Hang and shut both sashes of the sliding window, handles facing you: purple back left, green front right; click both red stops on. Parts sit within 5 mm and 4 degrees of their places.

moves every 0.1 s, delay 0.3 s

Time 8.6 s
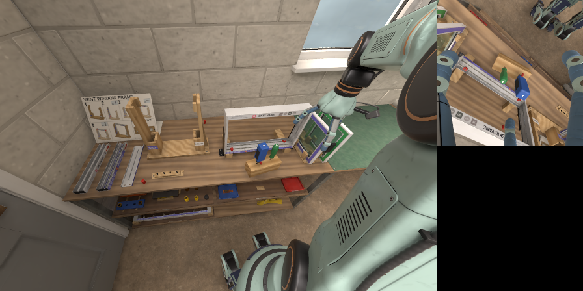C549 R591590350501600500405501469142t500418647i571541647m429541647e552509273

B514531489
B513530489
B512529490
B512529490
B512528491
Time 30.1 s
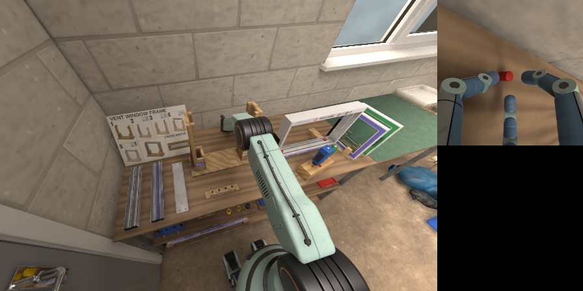C549 R529675450529566569593462497036t500474647i523513646m477513647e528583338

hold
R500501501
hold
hold
R500500501t500506500i495497500m505497500
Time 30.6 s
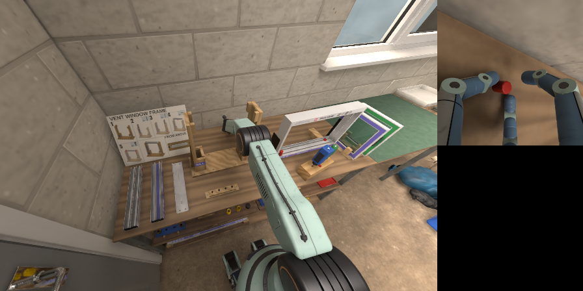C549 R532680455529565570593462496036t500474647i523513646m477513647e530592339

R500499502t500512500i490494500m510494500
Rt500506500i495497500m506497500
Rt500504498i494497498m506497498
Rt500504498i494497497m506496497
R500499500t500505498
R500492499m504496498
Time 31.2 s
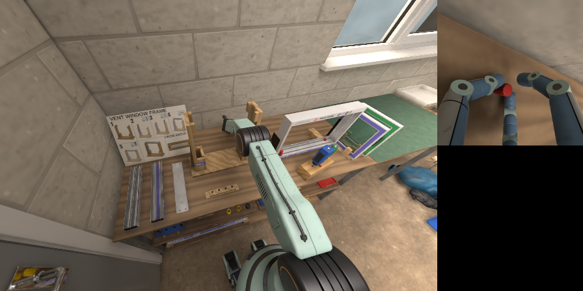C549 R532680455529565570593462496021t500483647i516509647m484510647e530593340

R500484498
R500478498m503495498
R500477498
R500485498499500500500
R500495499
